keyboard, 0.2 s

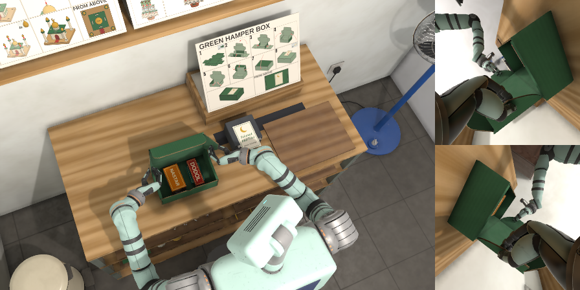R 68 1465 613, -65 25 72, -74 0 -67, 0, tips 13 30 103, 17 40 104, 4 42 103. L -153 1464 520, -10 25 96, -100 0 -10, 0, tips 13 -33 102, 18 -42 104, 7 -43 103. Base. Camera 1604, 5 92 39, 100 -6 0

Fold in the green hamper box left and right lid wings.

R> a9 f3 s10 i1 e8 j1 thumb -1 -2 3 index 0 -1 1 middle 0 -1 1 L> d13 f3 s1 i1 q8
